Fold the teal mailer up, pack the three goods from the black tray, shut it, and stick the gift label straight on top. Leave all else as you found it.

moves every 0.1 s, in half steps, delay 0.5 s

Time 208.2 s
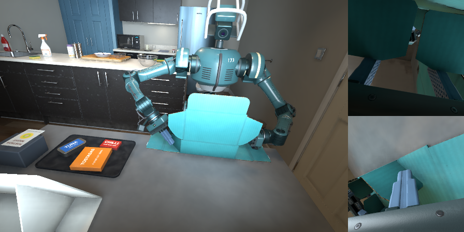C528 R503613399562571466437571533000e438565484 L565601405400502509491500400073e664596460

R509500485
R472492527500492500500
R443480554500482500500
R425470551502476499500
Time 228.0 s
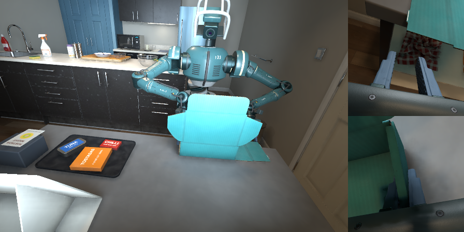C528 R511615399498583445400501506009e452563474 L610627426492557418400494505028e678573503

L496436498513502513500
L490422497522504526500
L483424498531508537500
L476434498533512543500
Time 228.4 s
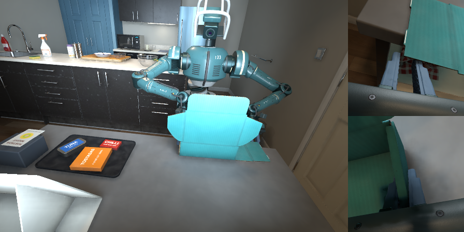C528 R511615399498583445400501506009e452563474 L609627416492556418400494505020e676576499

R500504500 L473444498534514544500
L472448497534514547500
L471454492531516549500
L469460489528518549500e493514491
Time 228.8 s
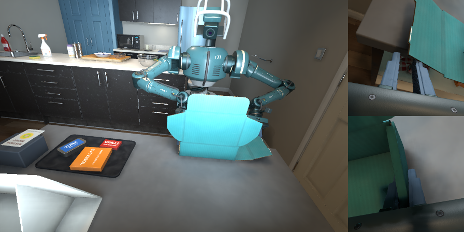C528 R511615399497583445400501507009e453563474 L608616416485562423402483506020e679568498

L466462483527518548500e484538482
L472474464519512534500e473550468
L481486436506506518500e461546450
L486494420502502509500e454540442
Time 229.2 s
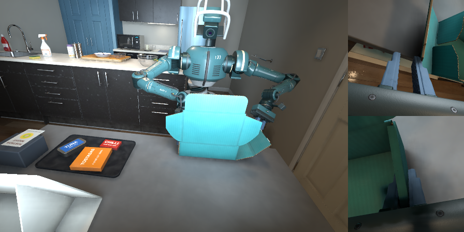C528 R511615399498583445400503507009e452563474 L603604416457571444413451506020e681559498

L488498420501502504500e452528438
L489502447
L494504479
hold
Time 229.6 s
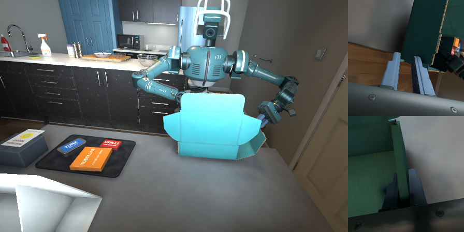C528 R511615398498583444400503508011e452563474 L597597411430561463433426503020e678564493

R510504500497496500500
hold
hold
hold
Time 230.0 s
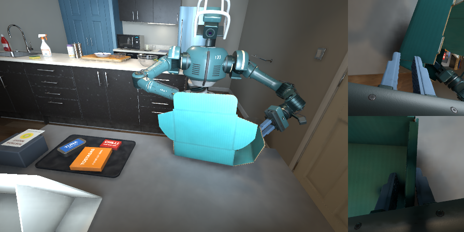C528 R510615399496584446400500507027e453562474 L595596396427558465437422504020e669571482

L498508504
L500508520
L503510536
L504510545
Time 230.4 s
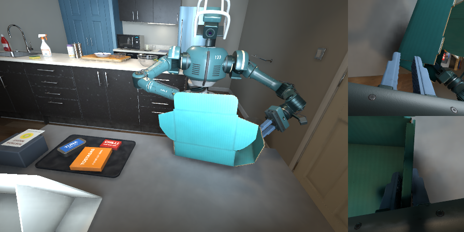C528 R510615399494584446400499509015e453562473 L595596396427558464437423504020e669571482

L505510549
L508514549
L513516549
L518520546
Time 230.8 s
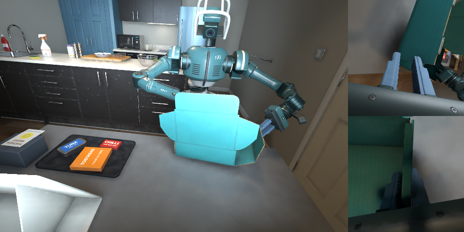C528 R510615398495584445400499508015e453562473 L595596398427558464437423504020e670570483

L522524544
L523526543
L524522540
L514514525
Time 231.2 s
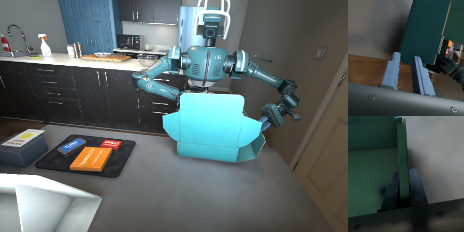C528 R511615399497584445400501506012e453563474 L597598408427558464436423504020e676568491

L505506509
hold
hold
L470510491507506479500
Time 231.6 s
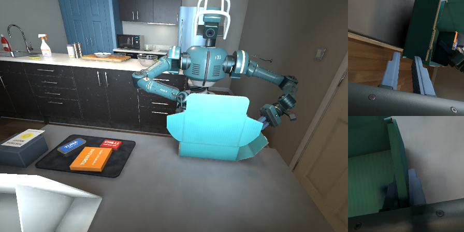C528 R511615399497584445400501506009e453563474 L602603418427559465436423504020e681563500

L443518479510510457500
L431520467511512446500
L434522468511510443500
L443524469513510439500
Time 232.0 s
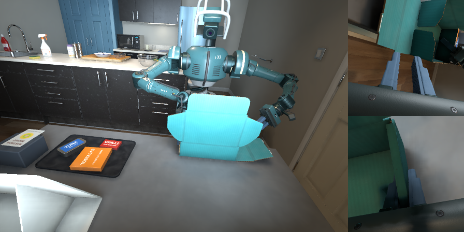C528 R511615399497584445400500506009e453563474 L603604420427558465436423504020e682560503

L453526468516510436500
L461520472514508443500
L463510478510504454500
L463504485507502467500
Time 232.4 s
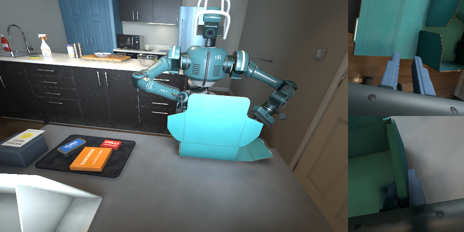C528 R511615399497584445400500506009e453563473 L592608415446580475417445504020e674568488

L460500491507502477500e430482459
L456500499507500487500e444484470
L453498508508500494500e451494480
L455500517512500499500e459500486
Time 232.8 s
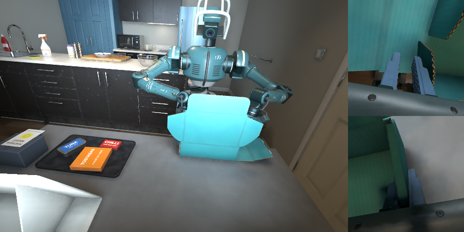C528 R511615399497584445400500506009e453563473 L583612409480597485402480506020e652570464

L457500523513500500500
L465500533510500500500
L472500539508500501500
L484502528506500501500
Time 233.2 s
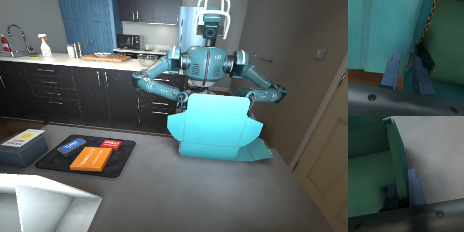C528 R511615399497584445400500506009e453563473 L573612408499600492400499506020e636567455

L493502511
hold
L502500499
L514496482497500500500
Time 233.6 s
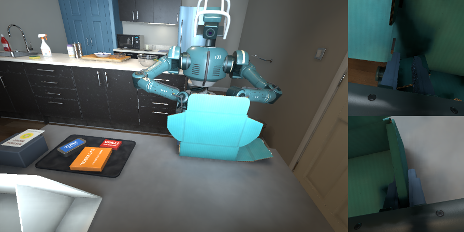C528 R511615399497584445400501506009e453563473 L564612414499600500400499506020e629567452

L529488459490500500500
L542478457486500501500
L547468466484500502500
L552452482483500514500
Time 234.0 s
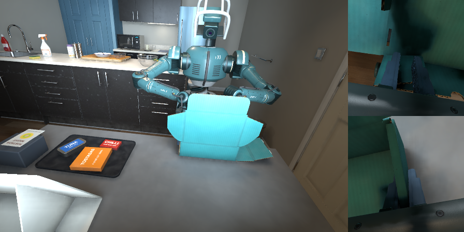C528 R511615399497584445400501506009e453563474 L563612416499600502400499506020e628568452

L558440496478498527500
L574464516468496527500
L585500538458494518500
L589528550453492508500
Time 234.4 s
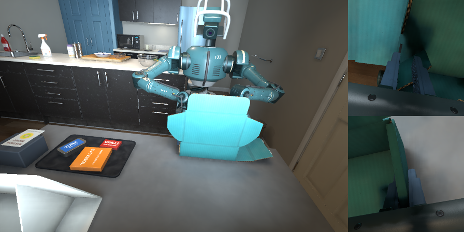C528 R511615399497584445400501506009e453563474 L570609409499600494400499506020e631566453

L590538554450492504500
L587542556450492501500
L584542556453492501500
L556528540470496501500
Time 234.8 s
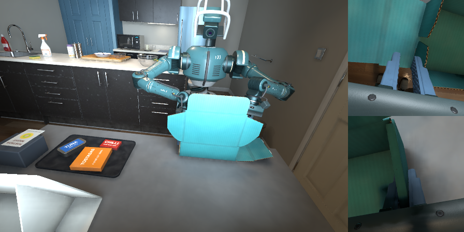C528 R511615399497584445400501506009e453563474 L584600410483595473401484506020e651565462

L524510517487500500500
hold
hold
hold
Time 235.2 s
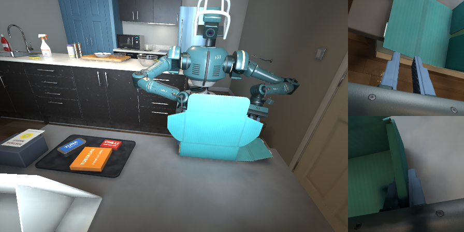C528 R511615399497584445400501506009e453563474 L603608422484578439401484506020e676564489

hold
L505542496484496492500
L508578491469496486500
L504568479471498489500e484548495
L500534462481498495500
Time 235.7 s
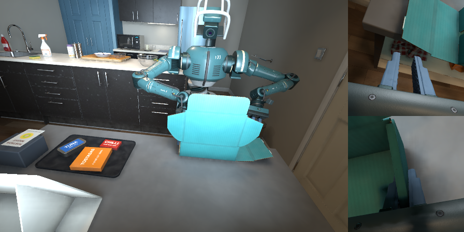C528 R511615399497584445400501506009e453563474 L609610426484571432401485507020e682559500

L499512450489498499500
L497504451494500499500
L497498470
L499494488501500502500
